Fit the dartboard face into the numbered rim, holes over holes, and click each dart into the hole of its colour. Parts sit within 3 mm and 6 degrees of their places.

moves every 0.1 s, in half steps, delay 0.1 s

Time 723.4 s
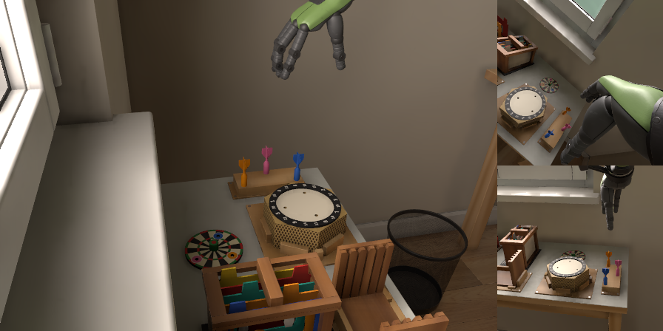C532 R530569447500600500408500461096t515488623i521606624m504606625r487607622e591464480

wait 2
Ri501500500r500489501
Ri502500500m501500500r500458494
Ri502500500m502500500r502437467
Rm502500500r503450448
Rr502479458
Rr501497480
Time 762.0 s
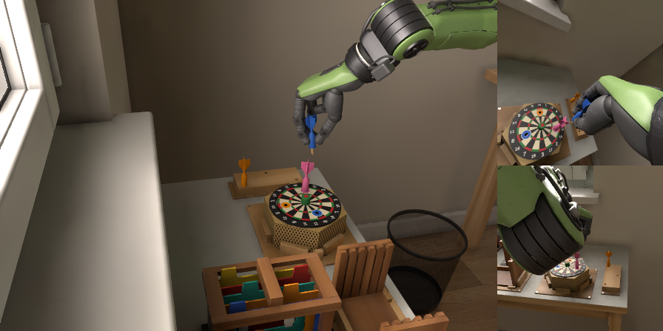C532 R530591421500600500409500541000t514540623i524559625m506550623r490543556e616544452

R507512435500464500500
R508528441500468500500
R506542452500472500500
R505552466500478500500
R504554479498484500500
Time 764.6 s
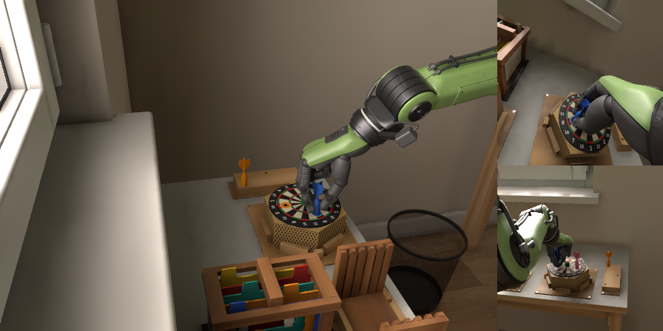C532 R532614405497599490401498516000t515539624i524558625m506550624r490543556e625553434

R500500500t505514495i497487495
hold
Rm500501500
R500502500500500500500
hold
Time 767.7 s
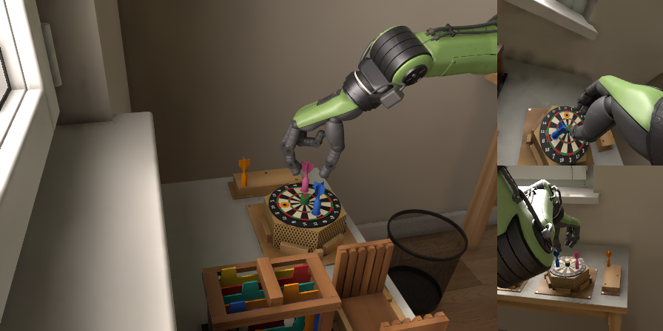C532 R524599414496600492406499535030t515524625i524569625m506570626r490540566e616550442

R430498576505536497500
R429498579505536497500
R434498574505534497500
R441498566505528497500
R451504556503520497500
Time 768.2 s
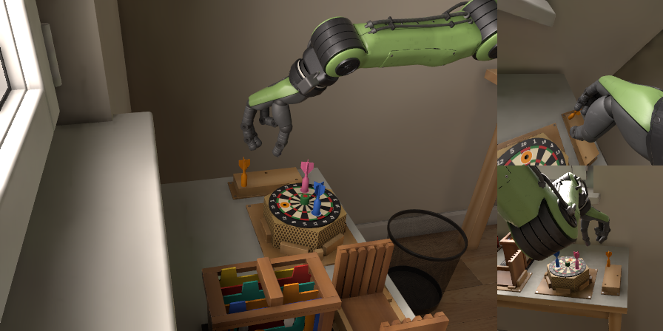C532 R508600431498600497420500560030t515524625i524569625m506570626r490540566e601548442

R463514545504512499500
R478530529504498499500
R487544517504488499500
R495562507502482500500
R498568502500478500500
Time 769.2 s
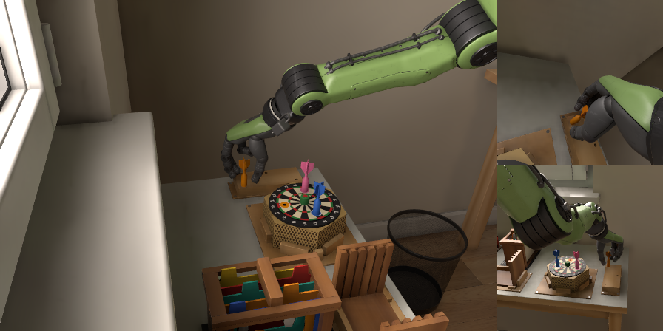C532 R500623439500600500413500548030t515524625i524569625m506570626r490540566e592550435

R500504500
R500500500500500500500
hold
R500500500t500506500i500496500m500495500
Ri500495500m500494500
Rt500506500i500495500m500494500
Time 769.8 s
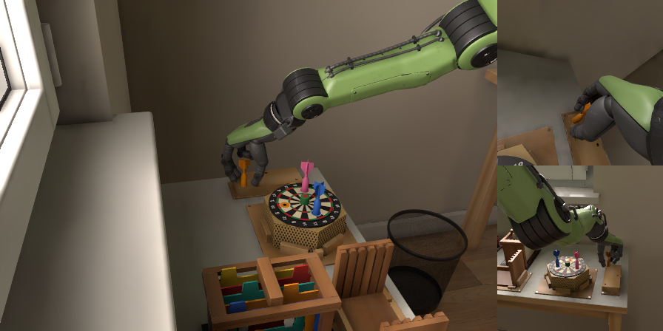C532 R500623439500600500412500548025t515527625i524567625m506567626r490540566e592550435

Rt500505500i500495500m500494500
Rt500505500i500495500m500494500
Rt500505500i500495500m500494500
Rt500505500i500495500m500494500
Rt500505500i500495500m500494500
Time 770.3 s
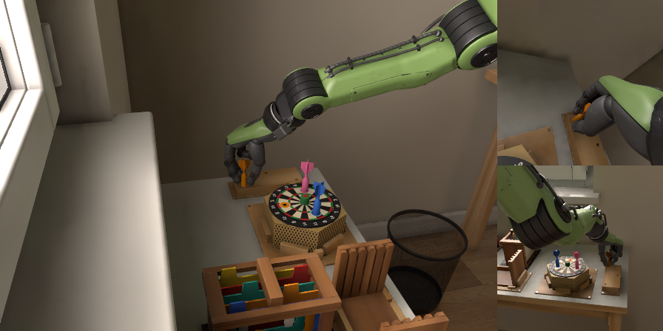C532 R500623439500600500412500548007t515536625i524559625m506557626r490540566e592550435

Rt500501500i500495500m500496499
Rt500503499i500499500m500498499
Rt501510496i499497498m500496497r500500499
Rt502517494i498494497m500493496r500500497
R500498500t502519493i498491496m500491495
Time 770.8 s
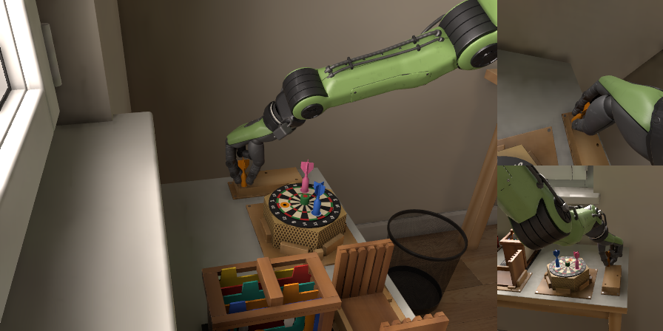C532 R500623439500600500412500548003t515538624i524557625m506554625r490540565e592550435

R500484500500504500500t501517494m499492496r500500497
R500468500500508500500r500500497
R501450496500510500500
R506438490500512500500m500494497r500500497
R512438481t501510496i498492497m501497499
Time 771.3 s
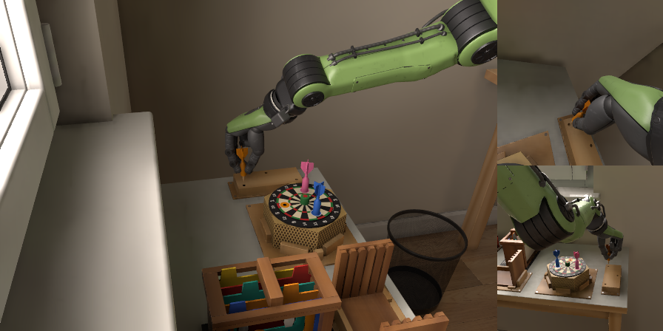C532 R501614439499600500416499554000t515539624i524557625m505552624r490540560e593549438

R518446470t501511496r500501497
R527464455500492498500t501513496i498490497
R533478444500482500500t501515495i498489496m500496498r500501498
R539490434500472500500t501515494i497489496m499495498r500501498
R542498430500468500500r500501499
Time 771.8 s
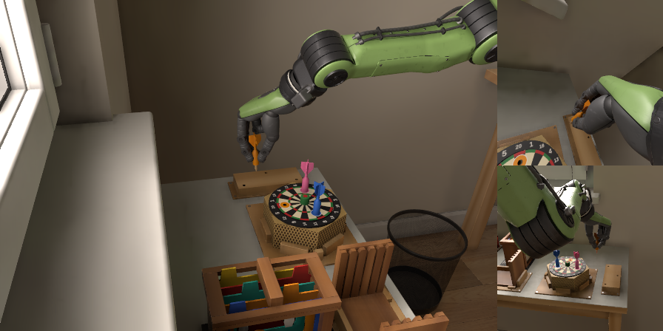C532 R508604427499600500411499545000t515539624i525557626m506552625r490542557e601550440

R543502432500468500500r500502499
R538504437500472500500t501512495i498490496m500497498
R529506447500476498500t501510497i498491497m501498499
R526510458500480498500m501499499
R518512470500486500500
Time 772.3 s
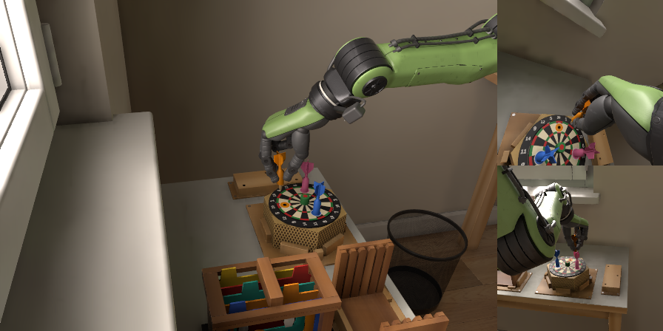C532 R517605412500600501402500522001t516539624i524558626m506552625r490544556e610553435

R510514481500492500500
R504510491500496500500
hold
hold
R502502500498502500500t500512496i498489496m500497499
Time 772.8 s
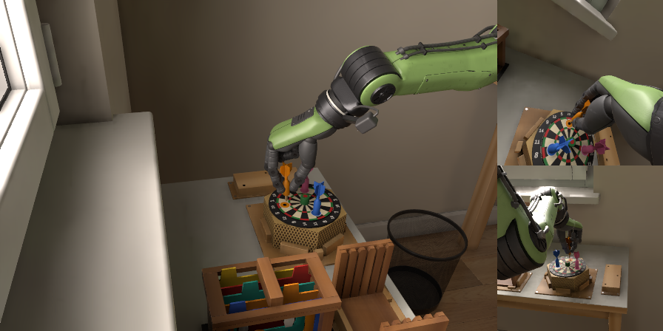C532 R519607410500600500402500518001t516539624i524558626m506553625r490544556e612554433

R500504500496504501500
R498508500494506501500
R498510500494508501500t500513495
R500510500492508502500
R500510502492508502500
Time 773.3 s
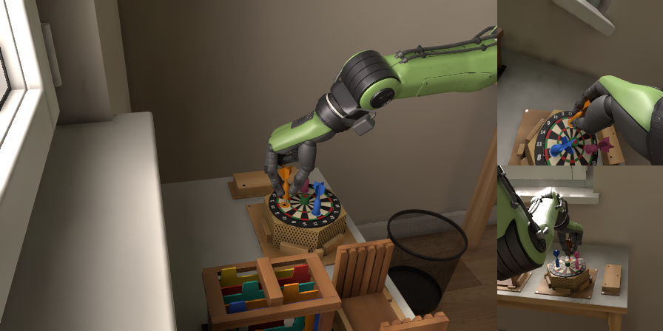C532 R518609410498600495403499523001t515539624i525557626m506553625r490544556e612554433

R503510503494508501500t501513495i497489495
R503512503494508501500t501514494i497488495m500496498
R501516504494506501500t501515494
R498500500500500500500
R500500502502500498500m499497500
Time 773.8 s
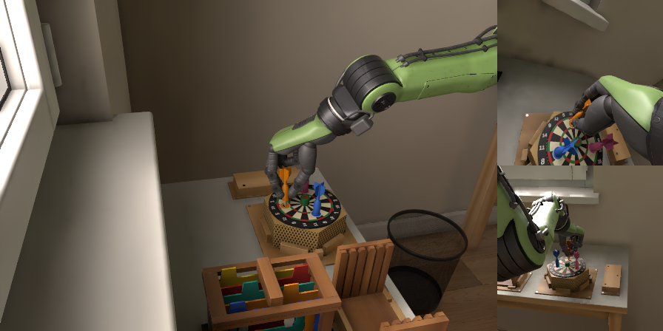C532 R518610410496599491404499528000t515539624i525557625m507552624r490544556e613554434

hold
hold
R502502500
hold
R500502502
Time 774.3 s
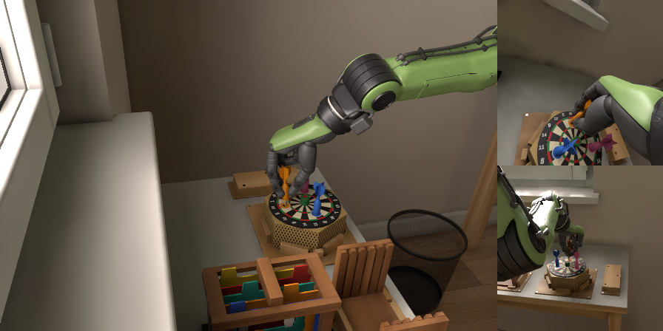C532 R518610410497600491404499528000t514540623i525557625m505552625r490544556e613554434

R502498502500502500500
R502492502498504500500
Rt502513496m500497498
R500496500t502509497i497490496m501499498
Rm501499499
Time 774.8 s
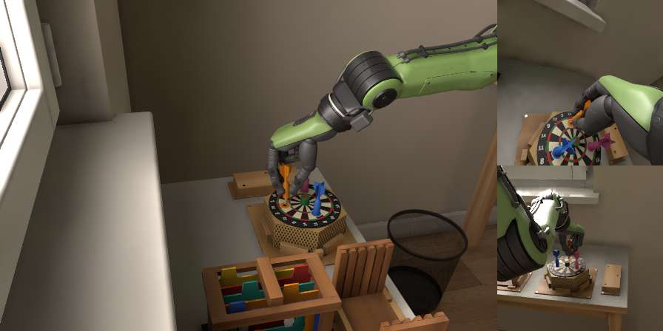C532 R519609410496599490405499530000t514539624i525557625m506552625r490544556e613553435

hold
hold
R500502500504496499500
R498504500506490499500
R498508498508486500500
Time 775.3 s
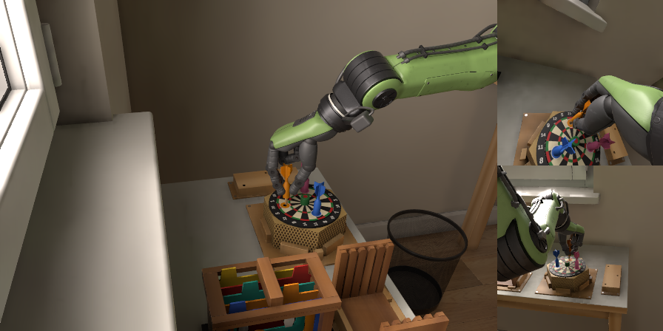C532 R519609410497600492404499528001t515539624i524557625m506553625r490544556e613553435

R500510498508486500500
R502510498508486500500
R502510498506486501500
R500512498504488501500
R500512498504492501500
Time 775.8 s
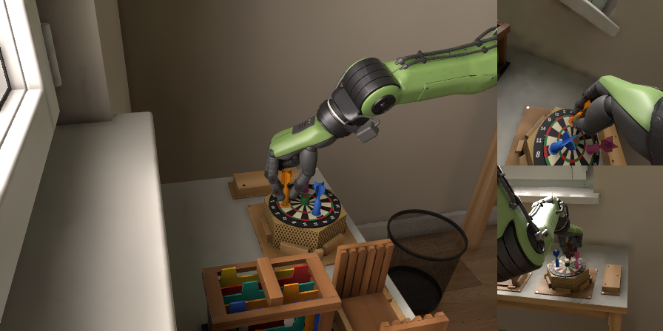C532 R519612410497600499401497514001t515539624i524557625m506553625r490544556e613554433

R500512498
R502512498500498500500
R502512500500498500500t502511496
R502514500t503513496i497489496
R500498498t503515495i497488495m500498499
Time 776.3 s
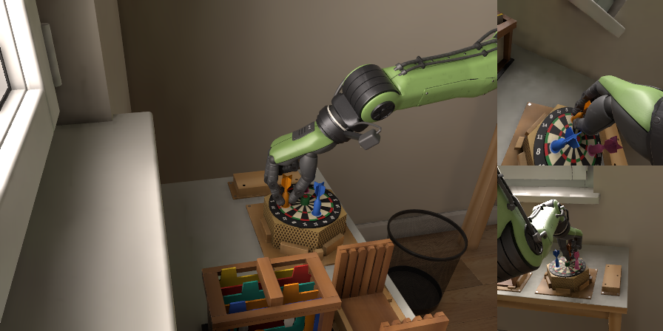C532 R518614410496600500401496511001t515539624i524557625m506552625r490544556e613554433

R500498500
hold
hold
hold
hold
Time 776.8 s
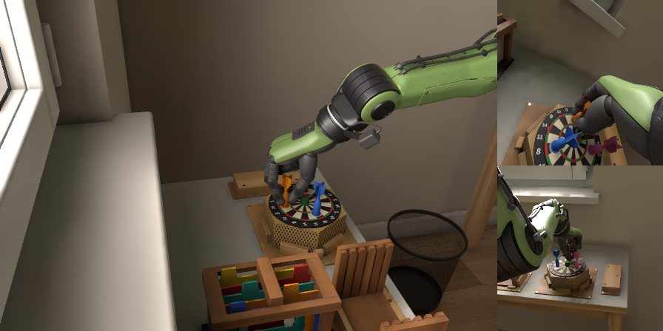C532 R518613410496600500401496512001t515539624i524557625m506552625r490544556e613554433

Rt501508498i498493498m500499500
Rt500501500i500499500m500499500
Rt500499500i500501500m500501500
Rt500498500i500502500m500503500
Rt500497500i500504500m500505500
Rt500494499i500505499m500510500r500499502
R500500498t500495500i499505500m500510501r500498506
Ri499501500r500497506
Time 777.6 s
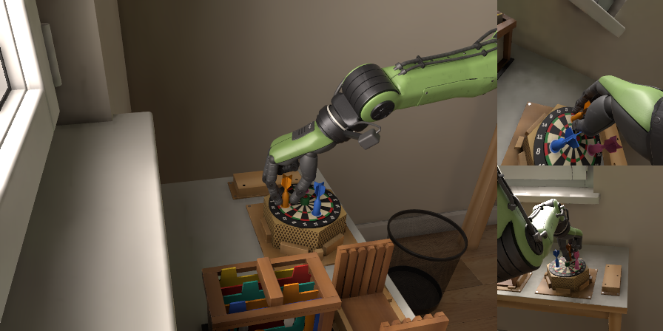C532 R518613410496600500401497512012t515534624i525563625m506560625r490543557e613554433

Rm500501500r500498506
Rt500499500r500499505
hold
hold
Rt501499500r500500501
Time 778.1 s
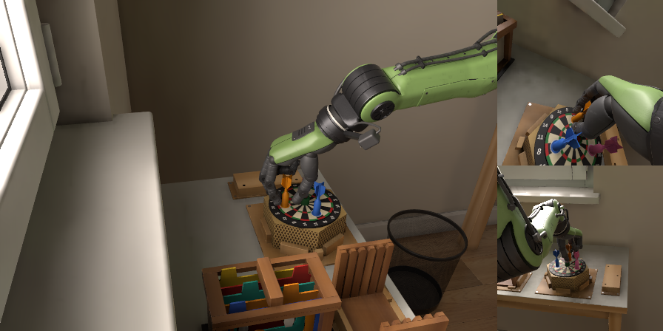C532 R518613410497600500401497512016t515531624i524563625m506563625r490540565e613554432

hold
hold
hold
R500494502t501495500i500504500m500504500
R500488502500502500500t501491500i500507500m500506500
R500486502t501491500i500506500
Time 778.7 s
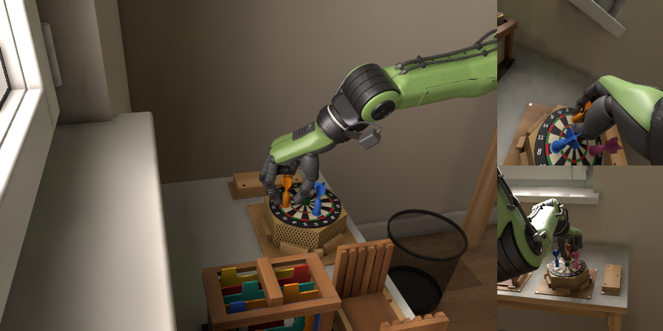C532 R519613410497600500401497512024t515527624i524566625m506566625r490540566e613554433

R500486502500502500500t500493500i500503500m500503500
R500486502500502500500
R498484500500504500500
R498476500500504500500t500500501
R500464500500506500500
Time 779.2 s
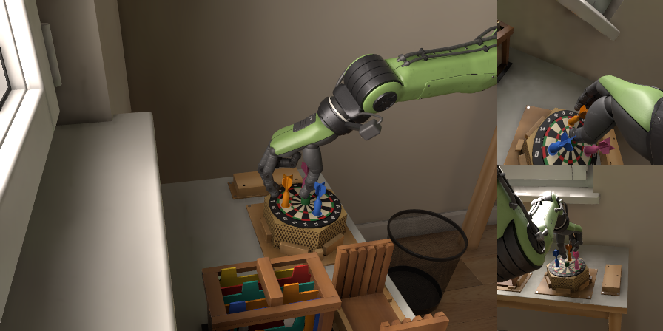C532 R519609410497600499401497515033t515521624i524569625m506569625r490540566e613554434

R500448502498512498500t500502500
R503434503498516498500t500503499
R512430508498520498500
R524432517498522498500t500502500
R539442528498528498500
